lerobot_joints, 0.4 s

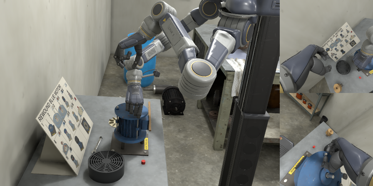R joints 23 47 -91 77 75 -54 -50, 398 52 189, 0 -1 -100, -12 99 -1, 8, tips 17 30 106, 18 64 108, 6 43 74, -10 40 66, -21 39 59. L joints 54 74 -70 123 55 -92 48, 443 165 472, 2 1 -100, -98 17 -2, 26, tips 15 -27 124, 24 -67 125, 7 -67 125, -10 -40 66, -21 -39 59. Torso joints 818. Base. Camera 406 1308 898, -1 -90 -43, -100 -2 5
{"right_j1.pos": 23.5, "right_j2.pos": 47.1, "right_j3.pos": -90.6, "right_j4.pos": 76.8, "right_j5.pos": 75.4, "right_j6.pos": -54.3, "right_j7.pos": -50.5, "right_grip.pos": 9, "right_thumb_x.pos": 17.4, "right_thumb_y.pos": 30.3, "right_thumb_z.pos": 106.4, "right_index_x.pos": 17.6, "right_index_y.pos": 64.1, "right_index_z.pos": 108.3, "right_middle_x.pos": 6.4, "right_middle_y.pos": 43.5, "right_middle_z.pos": 74.0, "right_ring_x.pos": -9.8, "right_ring_y.pos": 40.2, "right_ring_z.pos": 65.8, "right_little_x.pos": -21.1, "right_little_y.pos": 39.4, "right_little_z.pos": 59.5, "left_j1.pos": 53.9, "left_j2.pos": 73.7, "left_j3.pos": -70.0, "left_j4.pos": 123.4, "left_j5.pos": 55.4, "left_j6.pos": -91.7, "left_j7.pos": 48.2, "left_grip.pos": 27, "left_thumb_x.pos": 15.4, "left_thumb_y.pos": -26.6, "left_thumb_z.pos": 124.0, "left_index_x.pos": 23.8, "left_index_y.pos": -67.2, "left_index_z.pos": 125.4, "left_middle_x.pos": 6.5, "left_middle_y.pos": -67.5, "left_middle_z.pos": 125.4, "left_ring_x.pos": -9.7, "left_ring_y.pos": -40.4, "left_ring_z.pos": 65.7, "left_little_x.pos": -21.1, "left_little_y.pos": -39.3, "left_little_z.pos": 59.3, "t1.pos": 818.4, "forward.pos": 0.0, "left.pos": 0.0, "turn_left.pos": 0.0}

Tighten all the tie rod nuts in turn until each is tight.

{"right_j1.pos": 23.0, "right_j2.pos": 47.1, "right_j3.pos": -90.1, "right_j4.pos": 76.1, "right_j5.pos": 76.7, "right_j6.pos": -55.0, "right_j7.pos": -52.6, "right_grip.pos": 9, "right_thumb_x.pos": 17.3, "right_thumb_y.pos": 30.3, "right_thumb_z.pos": 106.4, "right_index_x.pos": 17.5, "right_index_y.pos": 64.2, "right_index_z.pos": 108.3, "right_middle_x.pos": 6.4, "right_middle_y.pos": 43.6, "right_middle_z.pos": 73.7, "right_ring_x.pos": -9.8, "right_ring_y.pos": 40.1, "right_ring_z.pos": 65.8, "right_little_x.pos": -21.2, "right_little_y.pos": 39.5, "right_little_z.pos": 58.8, "left_j1.pos": 53.9, "left_j2.pos": 73.7, "left_j3.pos": -70.0, "left_j4.pos": 123.3, "left_j5.pos": 55.4, "left_j6.pos": -91.6, "left_j7.pos": 48.1, "left_grip.pos": 27, "left_thumb_x.pos": 15.4, "left_thumb_y.pos": -26.6, "left_thumb_z.pos": 124.0, "left_index_x.pos": 23.9, "left_index_y.pos": -67.2, "left_index_z.pos": 124.9, "left_middle_x.pos": 6.6, "left_middle_y.pos": -67.4, "left_middle_z.pos": 125.3, "left_ring_x.pos": -9.8, "left_ring_y.pos": -40.4, "left_ring_z.pos": 65.8, "left_little_x.pos": -20.8, "left_little_y.pos": -39.3, "left_little_z.pos": 59.3, "t1.pos": 818.4, "forward.pos": -0.1, "left.pos": -0.1, "turn_left.pos": 0.0}
